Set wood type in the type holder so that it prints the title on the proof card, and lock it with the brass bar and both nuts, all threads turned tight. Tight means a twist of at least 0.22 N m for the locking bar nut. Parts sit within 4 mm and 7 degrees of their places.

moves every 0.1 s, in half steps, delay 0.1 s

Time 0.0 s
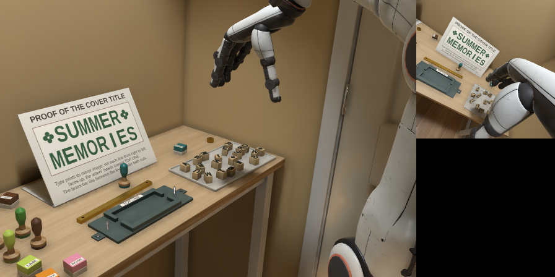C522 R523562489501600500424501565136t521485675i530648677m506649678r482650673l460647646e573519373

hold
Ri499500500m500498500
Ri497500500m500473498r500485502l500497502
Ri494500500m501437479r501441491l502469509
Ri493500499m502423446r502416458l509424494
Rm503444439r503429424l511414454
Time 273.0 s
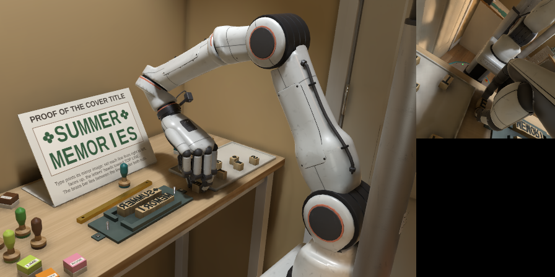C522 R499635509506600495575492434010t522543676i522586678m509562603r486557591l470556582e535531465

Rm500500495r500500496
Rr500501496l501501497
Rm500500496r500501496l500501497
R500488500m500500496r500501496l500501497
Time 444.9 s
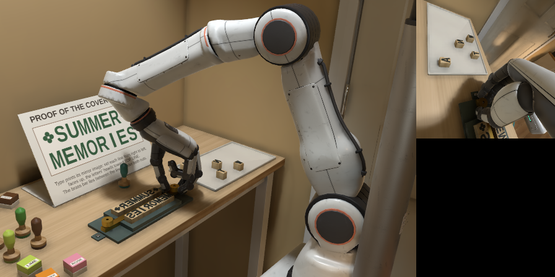C522 R483633502499600499598501518017t522548677i534586679m509585679r486557594l470556585e536526449

Rt502523490i498490495m500492494r500500496l501500496
R502498501500504500500t502520492i498490496m500492496r500500496l501501496
R503498499500514500500t503520494i498489497m500491497r500500496l501501496
R503496499500528500500t503519494i498489497r500500496l501501496
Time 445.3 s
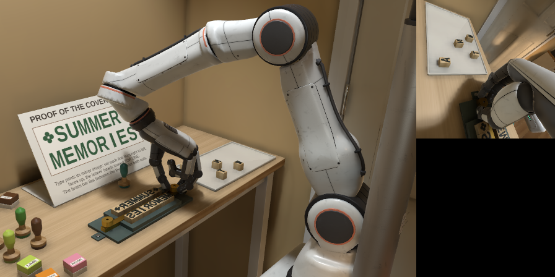C522 R483633502499600499599501515015t521550675i534586677m509585676r486557589l470556580e535526450

R502496501500554500500r500501496
R503498502500580500500t504518494i498490497r500501496l500501497
R503498502497592501500t505519494i498490497r499501496l500501497
R502498501497594501500t507523492i498489496m499488495r499501496l500501497
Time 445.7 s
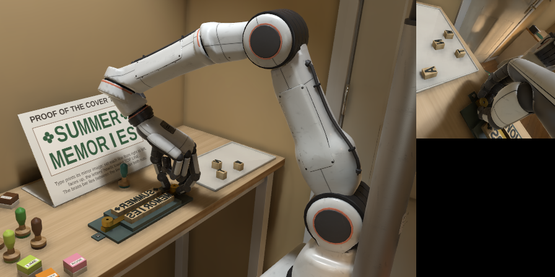C522 R483633502500600501597500476015t519550675i534585677m509586677r486558585l470557577e532529455

R503498502497578501500t509525491i497487496m499488495r499501497l500501497
R503496502498556503500t510523492i497489496m499489495r500501498
R503496499498530503500t505509497i499495498m500495498r500500501l500500501
R503494502t501499500i501500500m500501500
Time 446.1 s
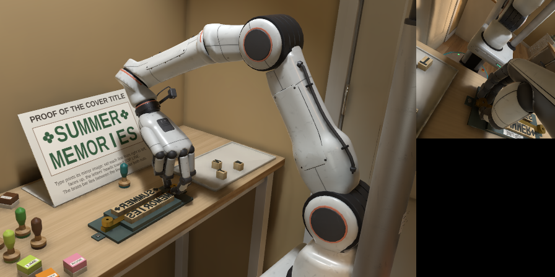C522 R483633502500600500566500425014t515550675i534585678m509585677r486559581l469559573e532532463

R502492501t501499500i500501500m500502500
R502492501t501498500i500502500m500503500
R503492499t501498500i499502500m500503500
R503494499t501495500i500504500m500505500r500500501l501499501
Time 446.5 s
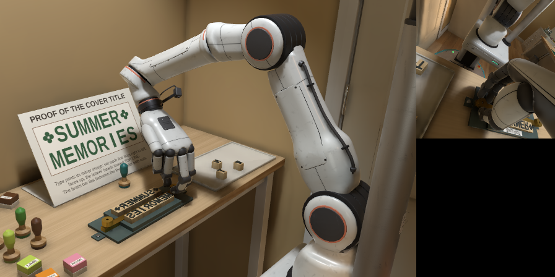C522 R483632502499600500565500424018t515548675i535588678m509587677r486558582l469558575e533531463

R503496499t503492501i499506500m500506500r500500504l501498504
Rt504493501r500500505l501498504
Rt504495501r500500505l501497504
Rm500501501r500501505l501498504
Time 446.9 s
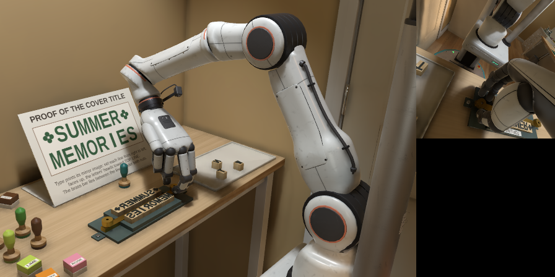C522 R484631502499600500565500424032t519540676i534594678m509594677r486558587l470556578e533531462

R503498499500498500500t502500501i500499501m500500501r500499506l500500506
R501502498500476500500t501502500i500499500l500501504
R501508498502446501500t501500500m500499500r500499503
R500506496503422499500t500501500m500498500
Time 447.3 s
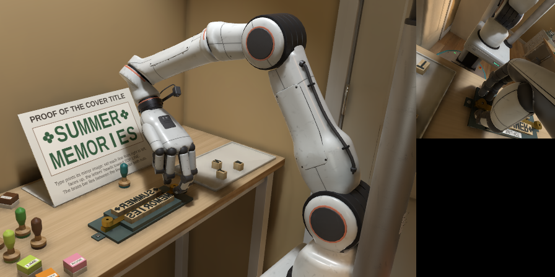C522 R483632502499600499574500433032t521540676i534593678m509594678r486557593l470555584e532531461

R500500496503408499500i500499500
R501498498503410499500t500506500i500493500m500493500
R501500498503424499500t500511500i500489500m500488500
R501500498501454498500t500511500i500489500m500488500
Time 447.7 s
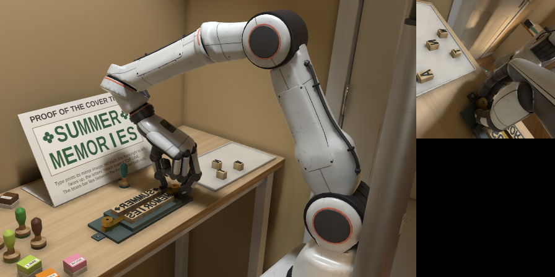C522 R483632502499600499599501485029t521542676i534591678m509591678r486557594l470555584e533528454

Rt500505500i500499500m500499499
R500500500500500500500t501507497i499496498m500497497r500500499l501500499
R500500500502504501500t502518493i498491496m499492495r500500496l501501496
R502498501502504501500t503526489i497485494m499485493
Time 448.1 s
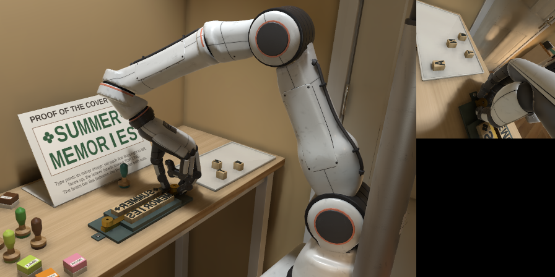C522 R483633502500600499600501505017t522548676i534586678m509586678r486557593l470555584e534527451

R502498501500504500500t503527489r500500496l501501496
R502498501500512500500t503528489i497483494m500485493r500500496l501501497
R502496501500524500500t503528490i497484495r500500496l501501497
R502496501500546500500r500501496l500501497
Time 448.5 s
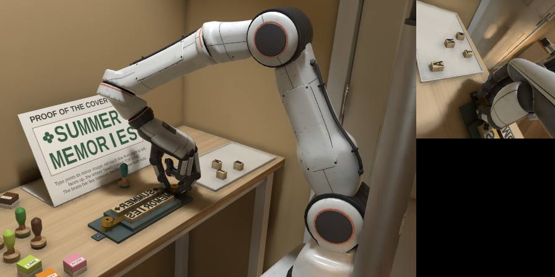C522 R483633502500600500600500497014t521550675i535585677m509584677r486557588l470557579e533528452

R502496501499570502500r500501496l500500497
R502498501497582501500t506528489m498484493r499501496l500501497
R502498501497584501500
R502496501499568502500t511528490r499501497l500501497
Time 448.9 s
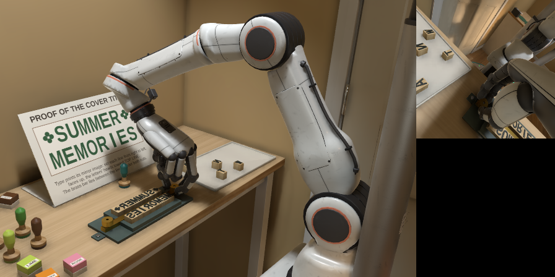C522 R483633502500600500585500447012t516551675i535583678m508584677r486558583l470558575e531531460

R502496501498548503500t511523492i496488496m500487495r500501498
R501496498498526503500t506509498i498495499m500494498r500501500l500500499
R502494501t502499500i500500499m500500499r500499502l500500502
R502492501t502498500i501500499m500501499r500499502
